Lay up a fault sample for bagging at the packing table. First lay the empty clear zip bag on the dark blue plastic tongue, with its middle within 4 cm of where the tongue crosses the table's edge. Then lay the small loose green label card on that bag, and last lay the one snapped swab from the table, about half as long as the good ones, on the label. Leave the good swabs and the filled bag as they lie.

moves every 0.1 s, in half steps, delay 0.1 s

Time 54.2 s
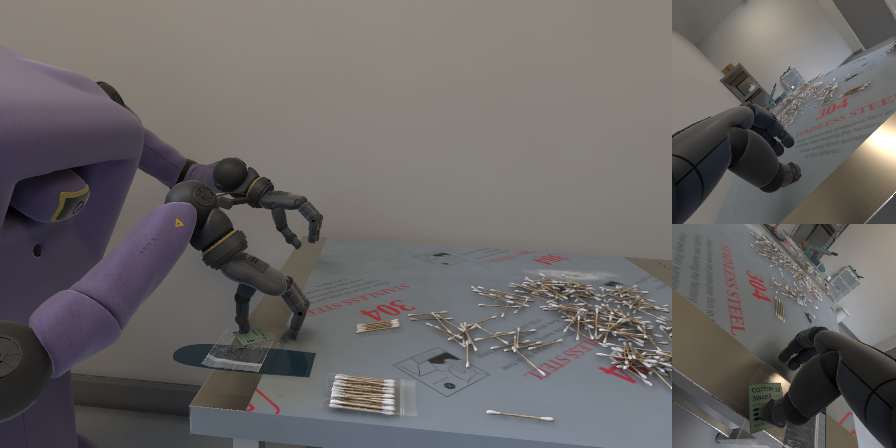C514 R481583411502600500599498489056t516505605i526576607m507576607e425566349 L490568480545588487415547525021t517478605i526442607m507441607e409552554

R498498499
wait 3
Rt501500500
hold
Rt501505500i500497500m500497500
R495498497t500513500i500488500m500488500
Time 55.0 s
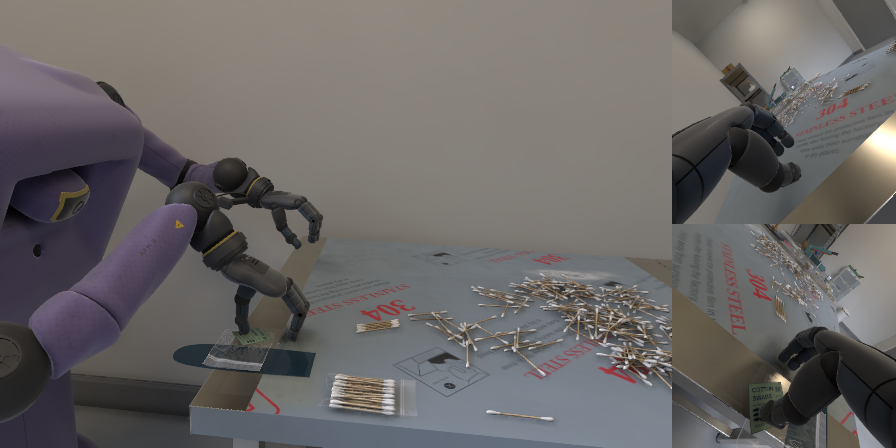C514 R481584411502600500599498489057t517504605i526576607m507576607e425566349 L490568480545588487415547525021t517478605i526442607m507441607e409552554

R489498499t500513500i500488500m500488500
R485498500t500512500i500488500m500488500
R484498501t500510500i500488500m500488500
R485498500t500509500i500488500m500488500
R487498500t500509500i500497500m500497500
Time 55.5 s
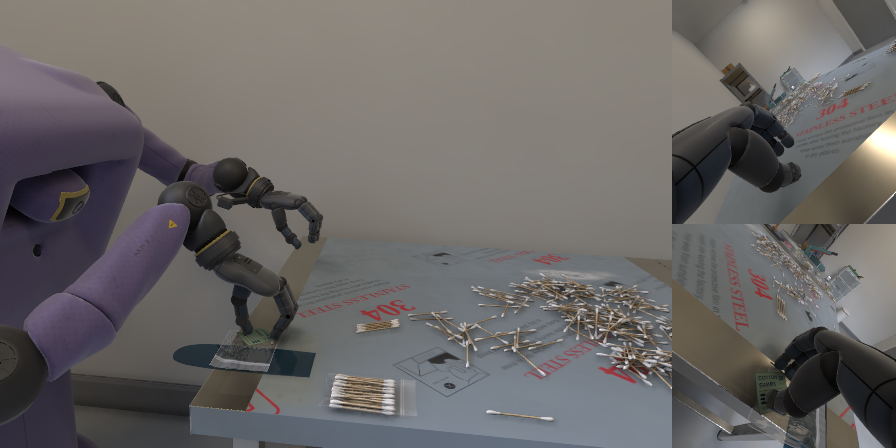C514 R478583411502600500599498488020t517521606i526557607m507557607e424567349 L490568480545588487415547525021t517478605i526442607m507441607e409552554

R487500500t500500499i500498499m500499499
R487500500t500508497i500492497m500495498
R487498499t501515495i500485495m500491498
R491496500m500492498
R493496501t501512496i500490496m500496499
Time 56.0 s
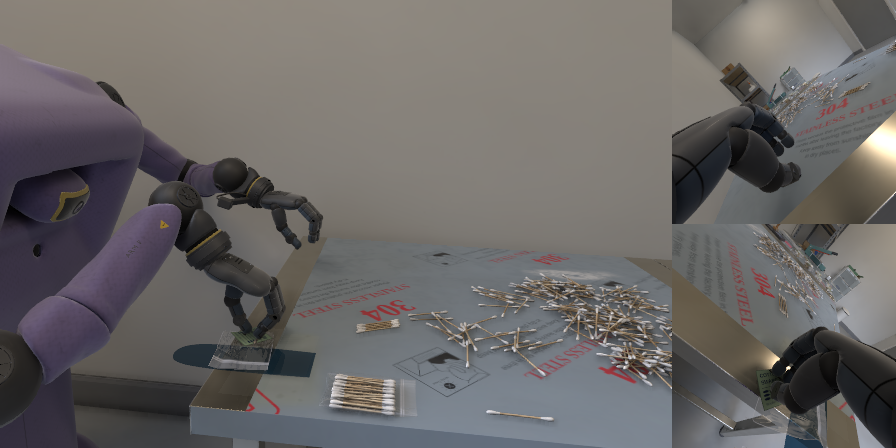C514 R475584411502600500599498488000t518536602i526547604m507547604e423568349 L490568480545588487415547525021t517478605i526442607m507441607e409552554

R493496501t501508498i500492497m500497500
R494498499t499490504i500506503m500506503
Rt499492503i500504502m500505502
Rt499492503i500506502m500506502
R498498499
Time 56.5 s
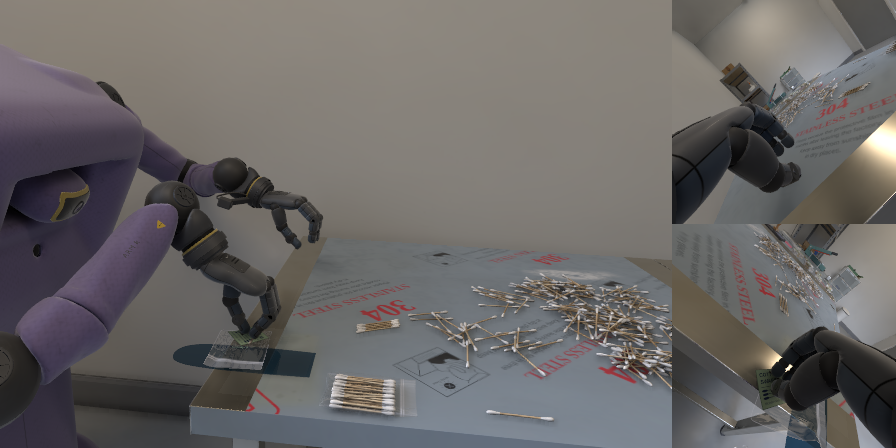C514 R474584411502600500599498489004t517530605i526550606m507550606e422568349 L490568480545588487415547525021t517478605i526442607m507441607e409552554

hold
hold
Rm500501501
hold
R498494499
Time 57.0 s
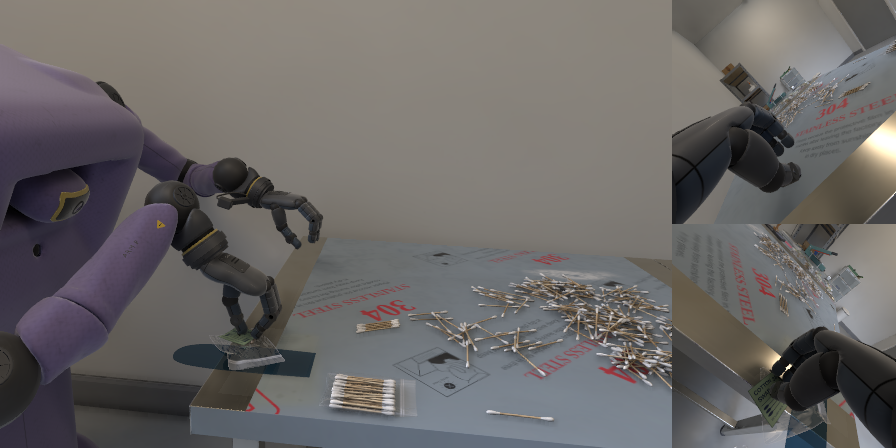C514 R474584411502600500599498489008t516528605i526552606m507552606e422568349 L490568480545588487415547525021t517478605i526442607m507441607e409552554

R498488499
R498478499
R498472499
R498480499
hold
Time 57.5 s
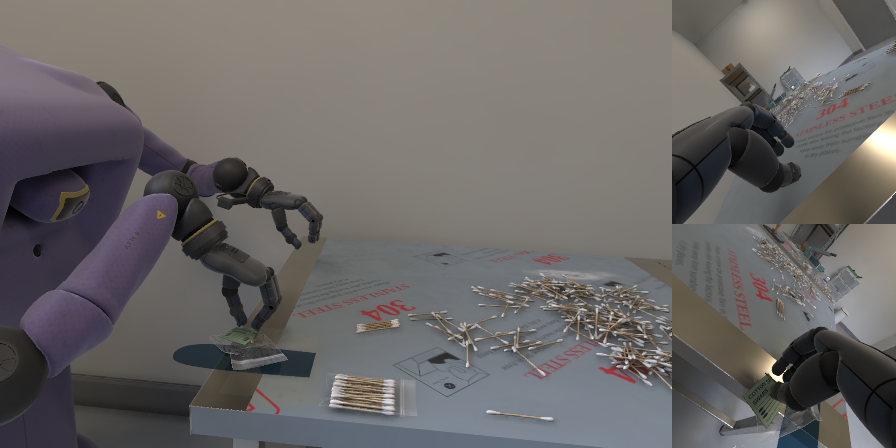C514 R474579411502600500599498489008t516528605i526552607m507552607e424567350 L490568480545588487415547525021t517478605i526442607m507441607e409552554

R498496499
hold
R498496499t500495500i500505500m500505500
R498482499t500483500i500517500m500517500e514484493
R499462497t500481500i500519500e527468488
R508446488504500495500m500515500e523468484
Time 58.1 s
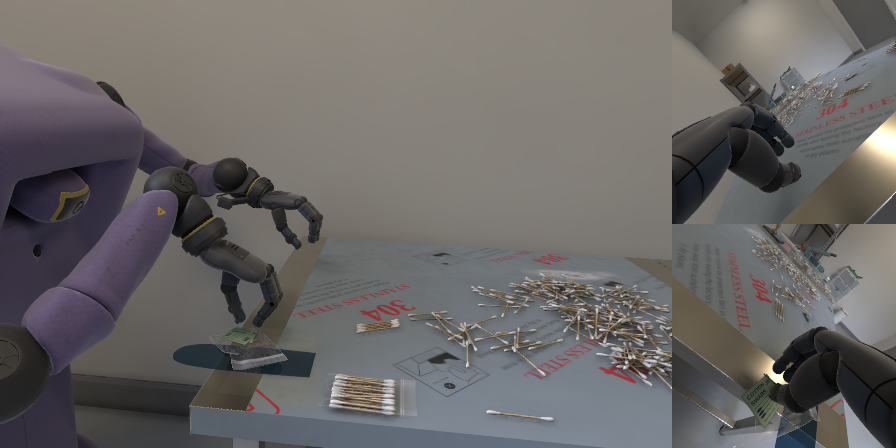C514 R474577411502600500599498489026t516520606i526562607m507562607e427564349 L490568480545588487415547525021t517478605i526442607m507441607e409552554

R515438481510498492500e514478480
R526440472514498489500e506484472
R534448465512498488500
R534456465511498490500
R530464468511500490500
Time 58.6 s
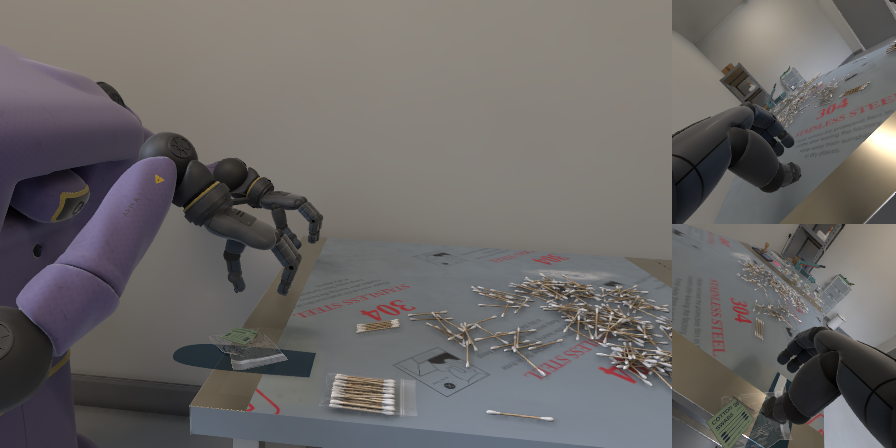C514 R481563405511599509599490489048t516509605i526572607m507572607e429559342 L490568480545588487415547525021t517478605i526442607m507441607e409552554

R526472472509500491500
R520476476507500494500
R510484487503500497500
R503494495
hold
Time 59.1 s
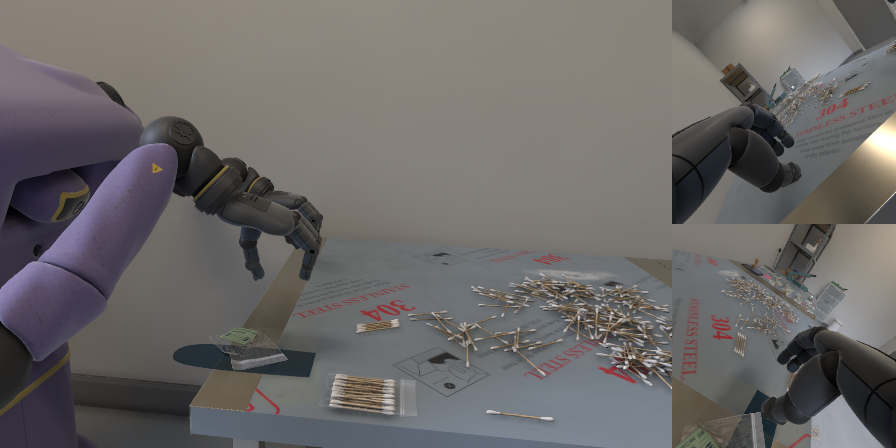C514 R486557400516598515598486489048t516509605i526572607m507572607e428558338 L490568480545588487415547525021t517478605i526442607m507441607e409552554

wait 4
R497498501
hold
hold
hold
R486510496497498505500t500506500i500495500m500495500
R474526495494496513500
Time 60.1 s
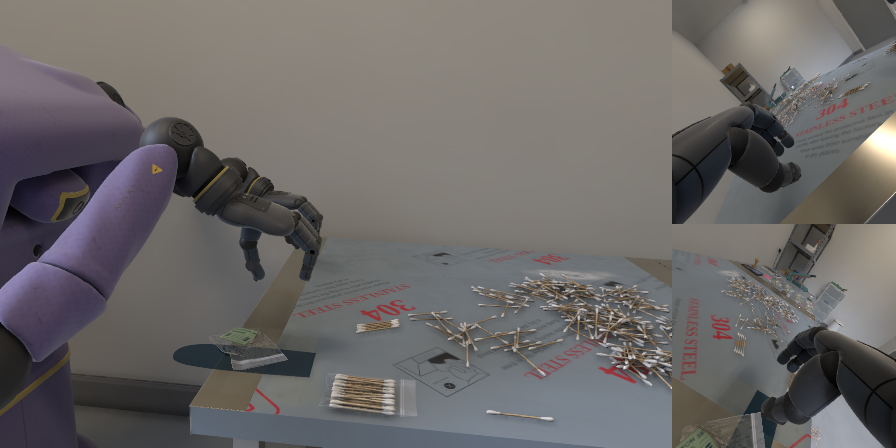C514 R485558400514598515599487490046t516509605i526571607m507571607e428558338 L490568480545588487415547525021t517478605i526442607m507441607e409552554

R462540491492494518500t500506500i500495500m500495500
R455548492487494523500t500504500i500495500m500495500
R456552491487494523500t500504500i500495500m500495500
R461552493487494523500t501500500i500499500m500499500e488508492
R470548493491494520500t501507499i500495498m500497499
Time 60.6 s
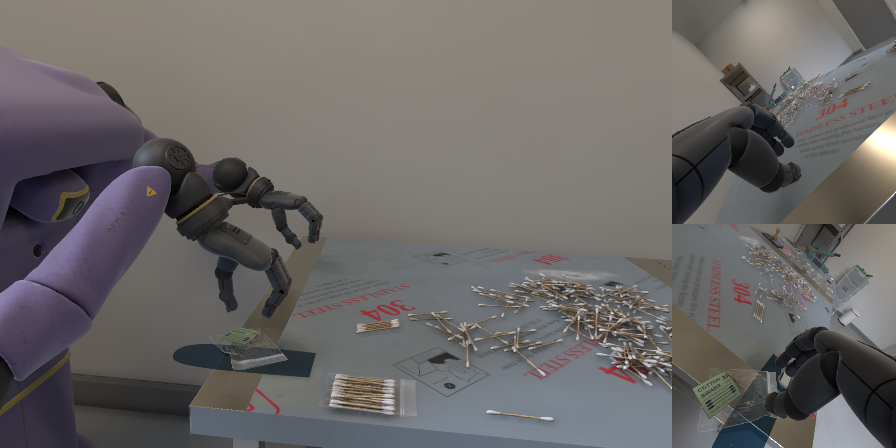C514 R474572397494600504600506496032t517516605i526564607m507564607e424561336 L490568480545588487415547525021t517478605i526442607m507441607e409552554

R480540495492494516500t500502500i500499500m500499500
R487534499t500507499i500494498m500496499
R494526499t500498500i500500501m500501500
R498512499500500500500t500498500i500501500m500501500
Rt500497501
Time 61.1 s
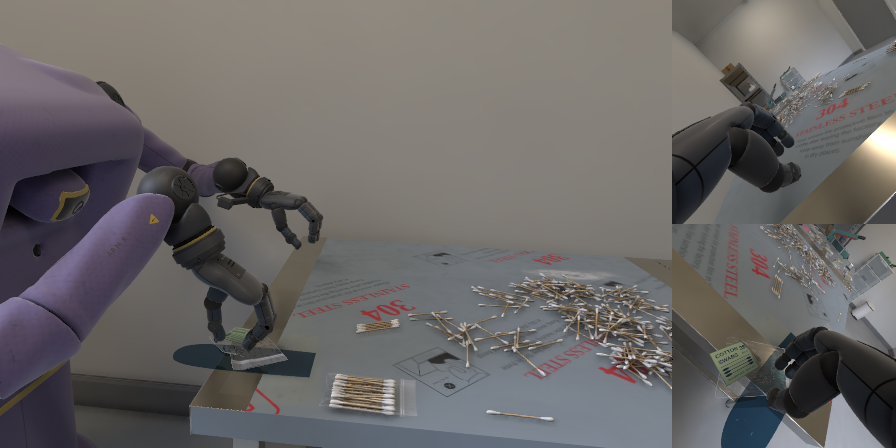C514 R471580397486599501599514498027t517519605i526562606m507562606e422563335 L490568480545588487415547525021t517478605i526442607m507441607e409552554

hold
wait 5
R501498498
R499504497
R498508499
R498510499
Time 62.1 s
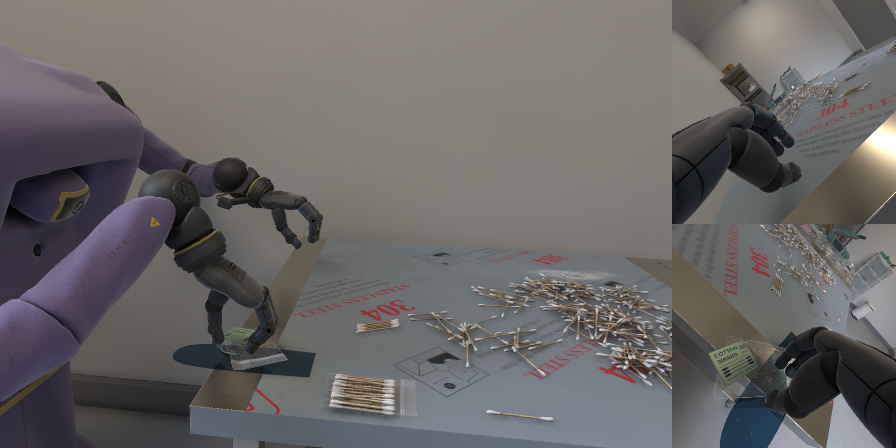C514 R472581397486599501599514498029t517518606i526563606m507563606e421564335 L490568480545588487415547525021t517478605i526442607m507441607e409552554

R498510499
R498510499
R498510499
R498496499
Ri500501501m500501501
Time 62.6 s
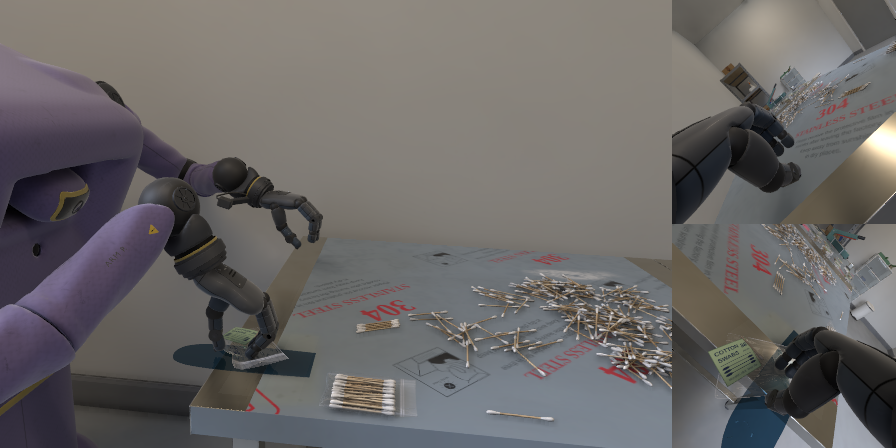C514 R472583397487599501599513498029t517518606i526562606m507562606e420564335 L490568480545588487415547525021t517478605i526442607m507441607e409552554

hold
hold
hold
hold
R496500498500506500500
R495500497500514500500
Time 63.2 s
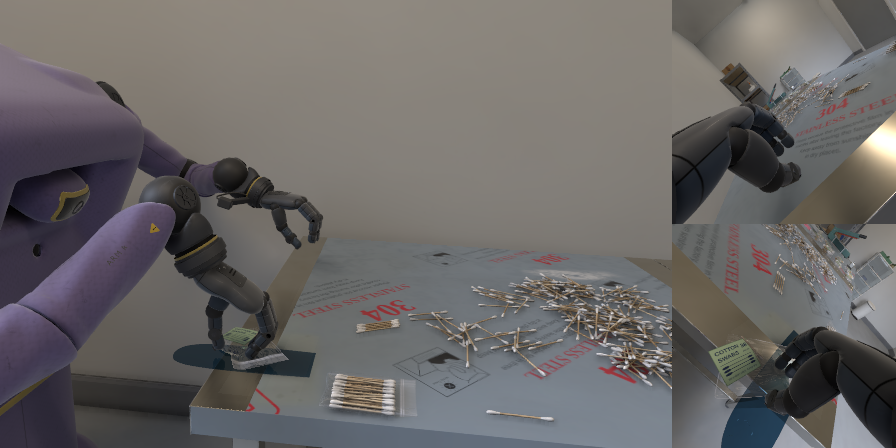C514 R472583397486599501599514498029t517518606i526563607m507563607e421564335 L490568480545588487415547525021t517478605i526442607m507441607e409552554

R494502499500518500500
R494502499500520500500
R492502498499522502500
R492502498499522502500
R494502499500522500500
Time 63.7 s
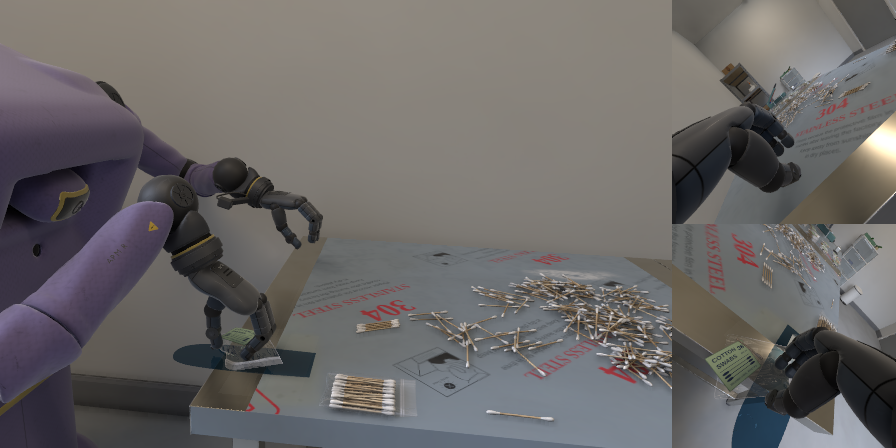C514 R471583397487599503597514480029t517518606i526562606m507562606e421566339 L490568480545588487415547525021t517478605i526442607m507441607e409552554

R493502501500522500500
R493502501499520502500
R493502501501520503500
R493502501502522501500
R493502501500522500500
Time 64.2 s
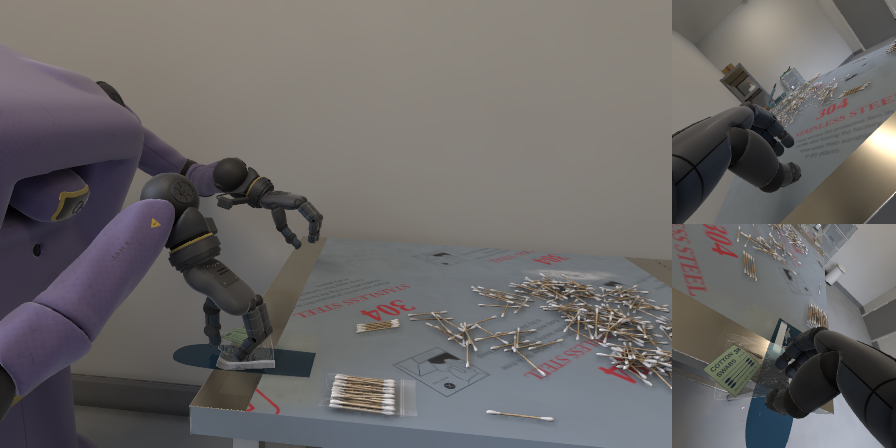C514 R469583397487599506591514461029t517518606i526562606m507562606e422567343 L490568480545588487415547525021t517478605i526442607m507441607e409552554

R494500499499522502500m500501501
R494500499501522503500i500501501
R495500502502522501500
R494502504500522500500
R495502502499516502500i500501500m500501500
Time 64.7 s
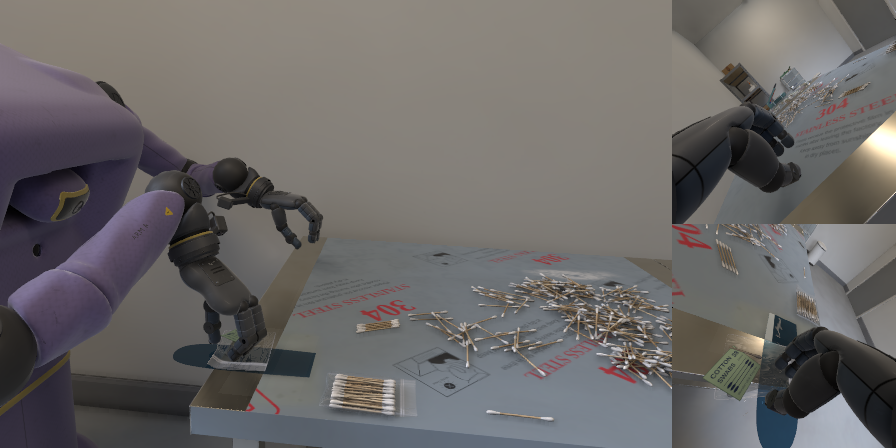C514 R469583398489599508582514444029t517518606i526562607m507562607e432553338 L490568480545588487415547525021t517478605i526442607m507441607e409552554

R496502500501508503500
hold
hold
Re507484494
hold
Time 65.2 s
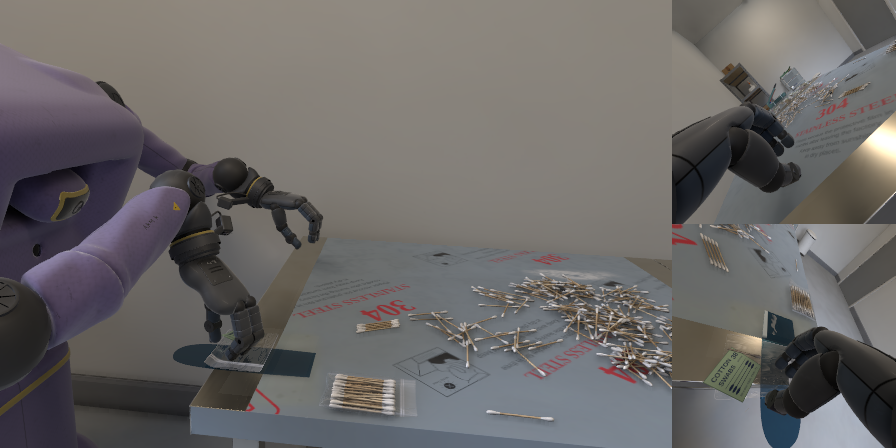C514 R468583398489599508578514439029t517518606i526562606m507562606e434549338 L490568480545588487415547525021t517478605i526442607m507441607e409552554

hold
Rm500502501
hold
Ri500502501
hold
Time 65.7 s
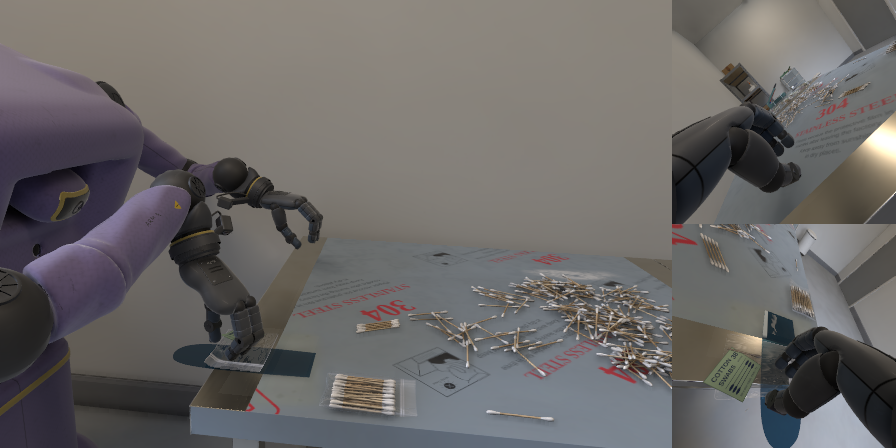C514 R468583398489599508578514439029t517518606i526562606m507562606e434548337 L490568480545588487415547525021t517478605i526442607m507441607e409552554

hold
hold
R498494499i500501500
R498488499500498500500e507484494
R498482504500486500500m500501500e514466489
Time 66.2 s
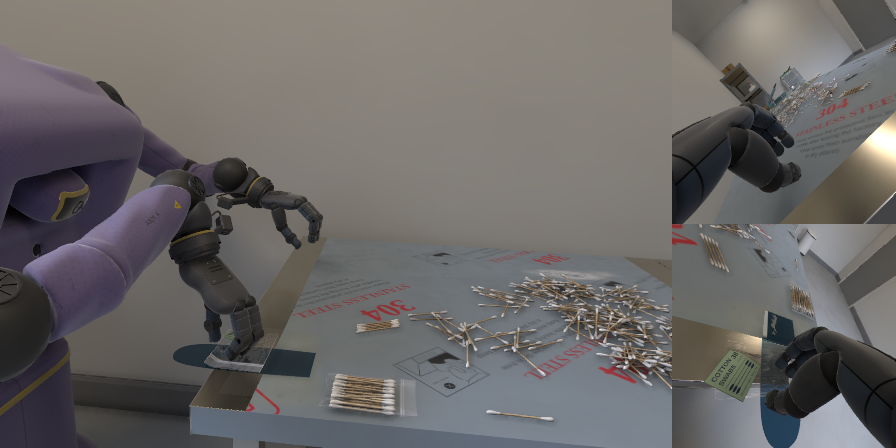C514 R468582398488599508578514440030t517518606i526563607m507563607e435547337 L490568480545588487415547525021t517478605i526442607m507441607e409552554

R498478510500472500500i500499500m500499500e514456484
R497482516500466500500e513456486
R497488521500466500500e513458491
R497494521500466500500e509472495
R496496522500466500500
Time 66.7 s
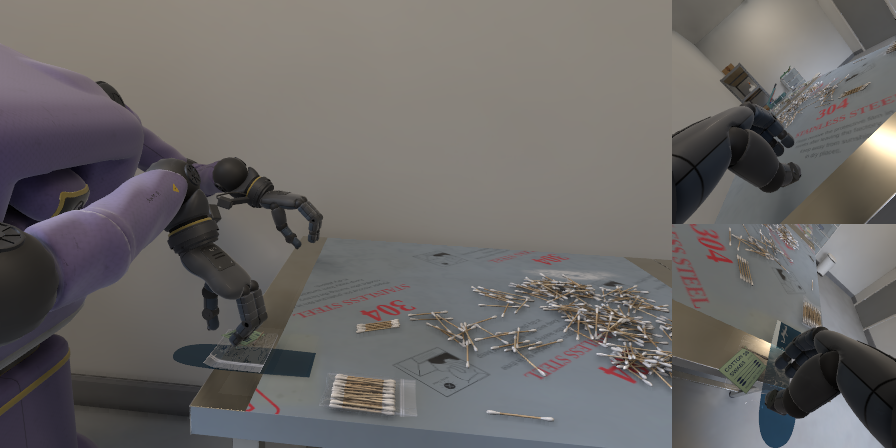C514 R468579402487599505590514459029t517518606i526563607m507563607e438538334 L490568480545588487415547525021t517478605i526442607m507441607e409552554

R494496522502466501500
R494498523502466501500
R494502522500466500500
R497504521500468500500
R498508514500480500500
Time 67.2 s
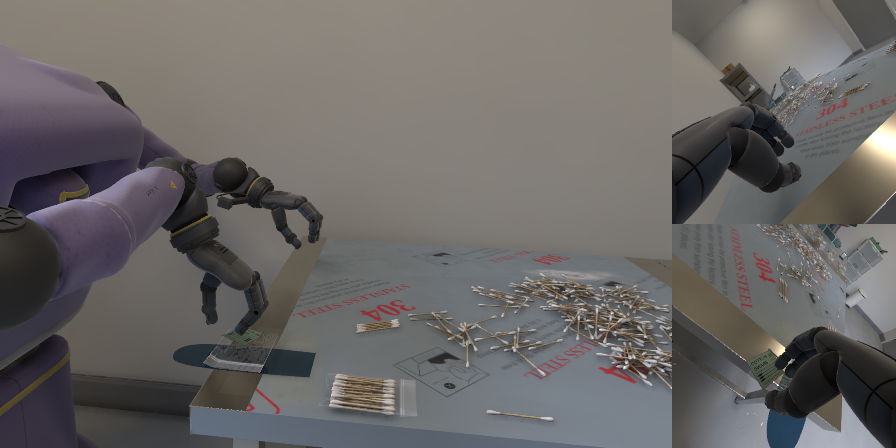C514 R467579408486599501598514490029t517518606i526563607m507563607e438536334 L490568480545588487415547525021t517478605i526442607m507441607e409552554

R496512509500492500500
R496510505
hold
hold
hold
